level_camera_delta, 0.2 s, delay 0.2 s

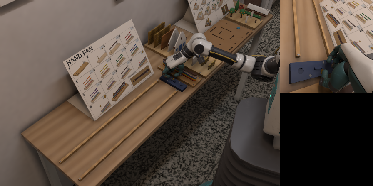R 158 1055 1141, -8 100 -1, -97 -8 -23, 11, tips 17 28 106, 17 66 108, 6 43 74, -10 40 66, -21 39 59. Base. Camera 1866, 0 72 70, 100 0 0

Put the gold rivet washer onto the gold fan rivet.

R506505507499507501499i500500500m500500500l500500500 B500500500
